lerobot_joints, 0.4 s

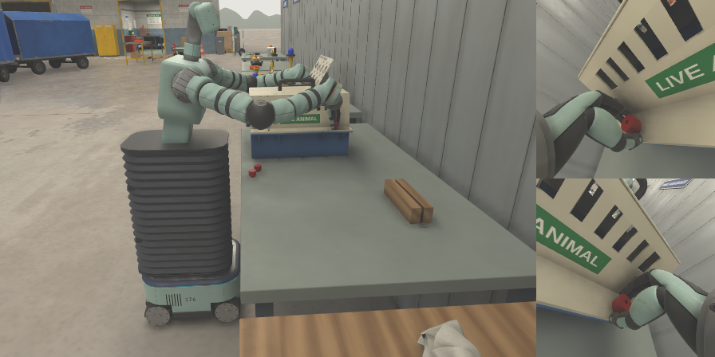R joints 68 54 -41 81 118 -69 -16, 625 -154 145, 10 20 -97, 43 88 22, 31, tips 13 18 105, 18 61 106, 4 62 106. L joints 61 55 -32 87 104 -68 -3, 628 187 146, 15 -18 -97, -60 77 -23, 30, tips 14 -18 104, 18 -61 106, 3 -60 106. Torso joints 183. Base. Camera 284 -1614 507, 5 93 -37, 100 -6 -2
{"right_j1.pos": 68.3, "right_j2.pos": 53.7, "right_j3.pos": -40.6, "right_j4.pos": 80.6, "right_j5.pos": 117.8, "right_j6.pos": -68.5, "right_j7.pos": -16.1, "right_grip.pos": 39, "right_thumb_x.pos": 12.5, "right_thumb_y.pos": 17.5, "right_thumb_z.pos": 104.8, "right_index_x.pos": 18.1, "right_index_y.pos": 61.3, "right_index_z.pos": 105.6, "right_middle_x.pos": 3.8, "right_middle_y.pos": 61.6, "right_middle_z.pos": 105.7, "left_j1.pos": 61.0, "left_j2.pos": 54.8, "left_j3.pos": -31.6, "left_j4.pos": 86.8, "left_j5.pos": 104.5, "left_j6.pos": -68.0, "left_j7.pos": -2.7, "left_grip.pos": 37, "left_thumb_x.pos": 14.0, "left_thumb_y.pos": -18.0, "left_thumb_z.pos": 104.2, "left_index_x.pos": 17.9, "left_index_y.pos": -60.9, "left_index_z.pos": 105.7, "left_middle_x.pos": 3.2, "left_middle_y.pos": -60.0, "left_middle_z.pos": 105.5, "t1.pos": 182.8, "forward.pos": 0.0, "left.pos": 0.0, "turn_left.pos": 0.0}

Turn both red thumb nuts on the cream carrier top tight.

{"right_j1.pos": 81.4, "right_j2.pos": 38.8, "right_j3.pos": -40.3, "right_j4.pos": 43.0, "right_j5.pos": 149.2, "right_j6.pos": -111.6, "right_j7.pos": -45.0, "right_grip.pos": 39, "right_thumb_x.pos": 12.6, "right_thumb_y.pos": 17.2, "right_thumb_z.pos": 104.8, "right_index_x.pos": 18.1, "right_index_y.pos": 60.6, "right_index_z.pos": 105.6, "right_middle_x.pos": 3.4, "right_middle_y.pos": 61.4, "right_middle_z.pos": 105.3, "left_j1.pos": 60.6, "left_j2.pos": 56.4, "left_j3.pos": -37.4, "left_j4.pos": 104.1, "left_j5.pos": 65.3, "left_j6.pos": -73.7, "left_j7.pos": 58.6, "left_grip.pos": 37, "left_thumb_x.pos": 13.4, "left_thumb_y.pos": -18.3, "left_thumb_z.pos": 104.2, "left_index_x.pos": 17.9, "left_index_y.pos": -61.0, "left_index_z.pos": 105.7, "left_middle_x.pos": 3.2, "left_middle_y.pos": -60.3, "left_middle_z.pos": 105.5, "t1.pos": 182.3, "forward.pos": 0.0, "left.pos": 0.0, "turn_left.pos": 0.0}
